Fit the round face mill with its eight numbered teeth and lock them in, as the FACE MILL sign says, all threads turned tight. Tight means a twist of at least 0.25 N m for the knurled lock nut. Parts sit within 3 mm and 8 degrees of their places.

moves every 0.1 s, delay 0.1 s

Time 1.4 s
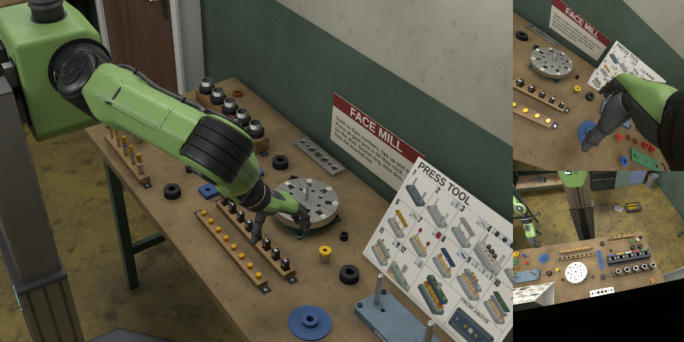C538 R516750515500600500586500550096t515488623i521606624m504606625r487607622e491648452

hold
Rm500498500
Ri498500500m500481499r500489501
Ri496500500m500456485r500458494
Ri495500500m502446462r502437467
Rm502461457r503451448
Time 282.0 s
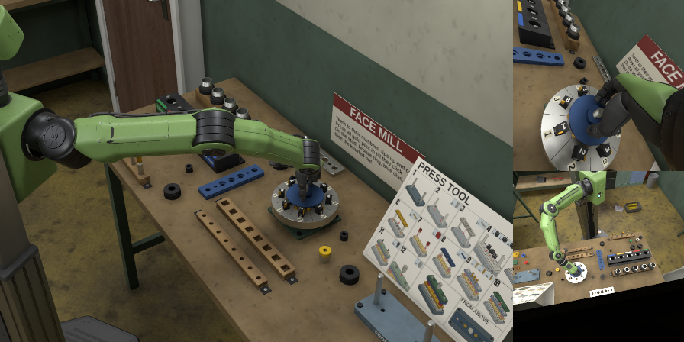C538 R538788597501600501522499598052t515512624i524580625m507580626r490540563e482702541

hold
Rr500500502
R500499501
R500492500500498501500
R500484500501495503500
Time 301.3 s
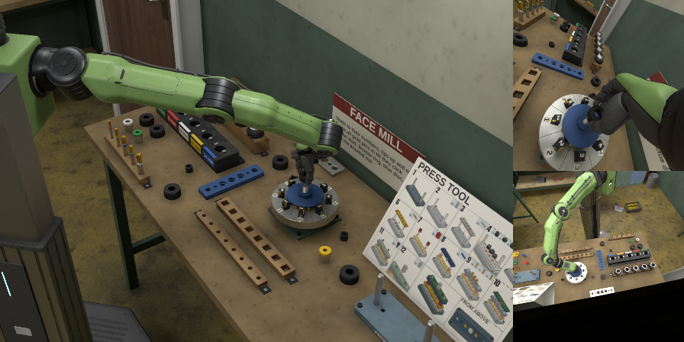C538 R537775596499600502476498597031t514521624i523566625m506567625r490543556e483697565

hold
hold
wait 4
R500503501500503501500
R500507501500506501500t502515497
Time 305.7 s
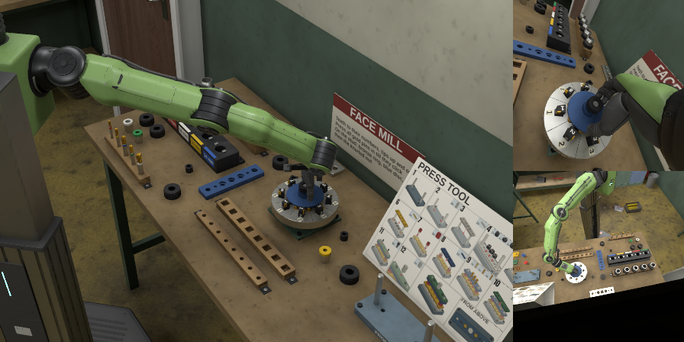C538 R540783591501600503499497600057t515514625i525589625m506583626r490540566e481701560

R505500537501501495500i498485500m501500500
R493498534501498499500i499493499m501505501
R485499516500496505500i500501500
R481500503500495508500
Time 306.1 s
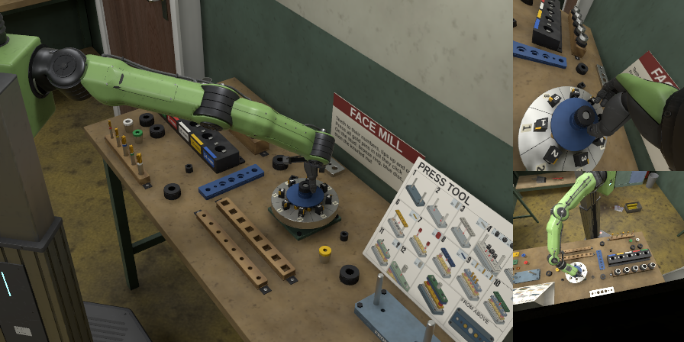C538 R542784601506600503501497600049t513512625i523575625m506577625r490540566e482699562

R479500503500494509500t505504500m500501500
R477499505500494509500t509507500i500501500
R478499504500495508500t511511500i500501500
R489500484501496504500t508515500
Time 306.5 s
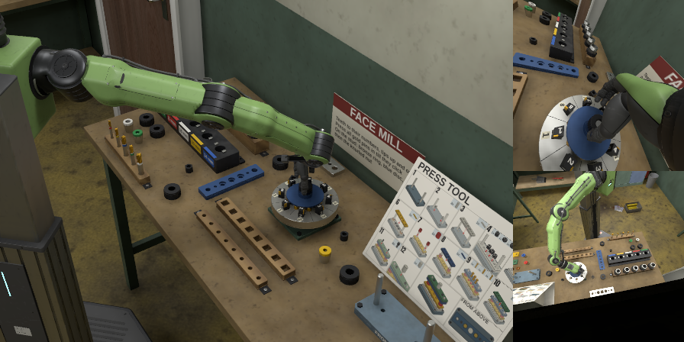C538 R534784601493600503493497600058t514505624i523579625m506579625r490540566e483699563

R501501461501498500500t504512500
R510501463501502497500t498501500
R514500483500504495500t497497500
R516500497499506494500t497495500
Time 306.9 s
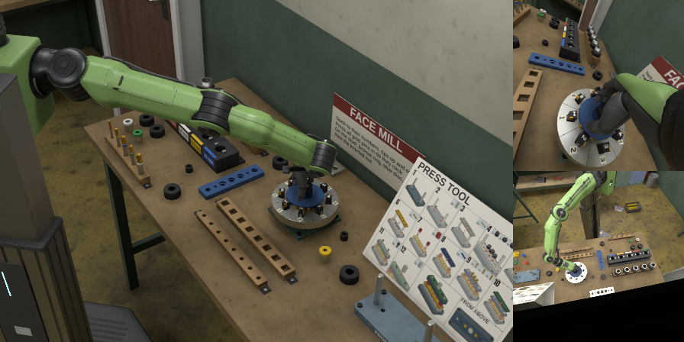C538 R534784590493600504492495600050t518518624i523579625m508587626r490540566e482702560

R519500499498508494500t498497500m498489499
R521500494498509494500m498487498
R520500495499508493500i498493500m499487498
R514501516500505493500i498488499m499491498
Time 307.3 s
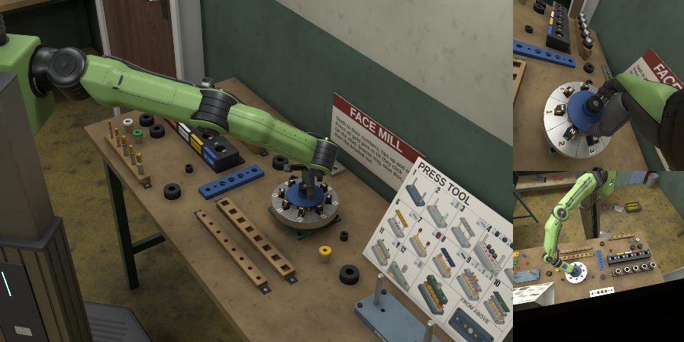C538 R540784591501600503499497600056t515515624i526589625m506582626r490540566e482702560

R504500538501501495500i498485499m500500501
R493499535501497500500m500504501
R486499517500495505500i500501501m501505501
R482500504500494508500
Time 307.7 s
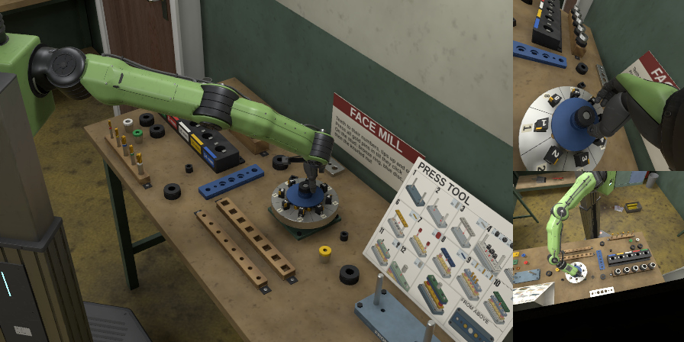C538 R542784601506600503501497600050t512511624i523575625m506577625r490540566e482699562

R479500502500494509500t505505501i501503501
R477499505500495509500t509508501
R478499504500495508500t511511501i500501500
R488500484501496505500t509516500
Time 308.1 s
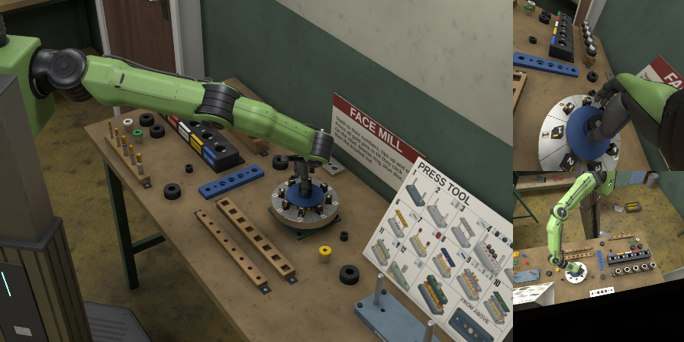C538 R534784601494600503493497600059t513505624i524579626m507579625r490540566e483699563

R501501461501498500500t504512500
R510502464501502497500t498501500
R513500484500505495500t496496500
R516499496499506494500
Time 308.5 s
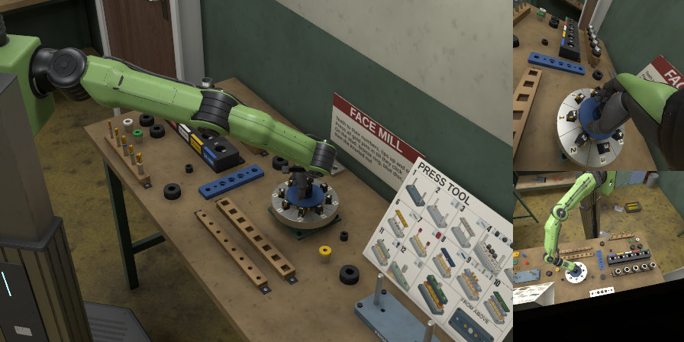C538 R534784591494600504492495600050t518518625i523579626m508586626r490540566e482702560

R518500498498507494500m498489499
R521501494498508494500m497487498
R521501495499508494500i498493500m498487498
R515501516500505494500i498488499m499490498
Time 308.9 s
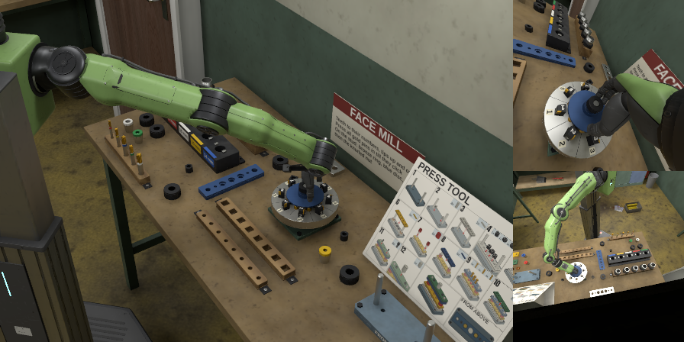C538 R541784591503600502501498600055t515515624i525590625m506579625r490540566e481701559

R505500537502501495500i498485499m500499500
R494499534501497500500m501504501
R485499517500495505500i500501500
R481500505500495508500
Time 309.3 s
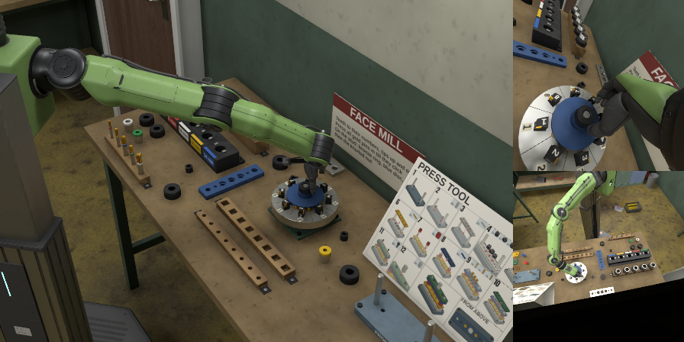C538 R542784600506600503501497600049t513512624i523575625m506577625r490540566e482700562

R481500501500495508500i501503501m500501500
R489500492t509507501m500501500
R499499484500500501500t510510500
R503500486500501499500t508510500
